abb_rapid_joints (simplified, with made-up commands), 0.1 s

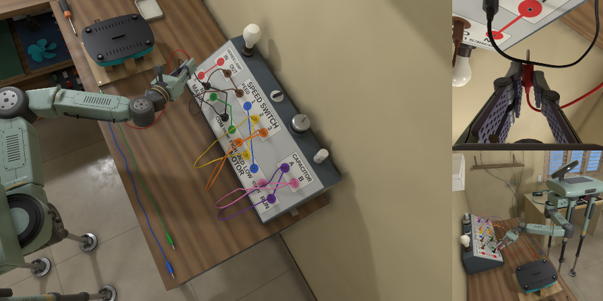R joints -87 94 87 120 -14 -64 73, 806 318 151, 85 51 -14, -53 77 -36, 13. Torso joints 558. Base. Camera 531 -303 1008, 26 31 -91, 88 -46 10
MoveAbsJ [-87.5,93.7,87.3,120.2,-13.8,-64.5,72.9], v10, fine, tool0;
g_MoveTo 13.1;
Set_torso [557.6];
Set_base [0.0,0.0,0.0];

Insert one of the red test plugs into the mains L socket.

MoveAbsJ [-85.1,91.3,89.7,116.8,-10.4,-63.0,72.1], v200, fine, tool0;
g_MoveTo 3.6;
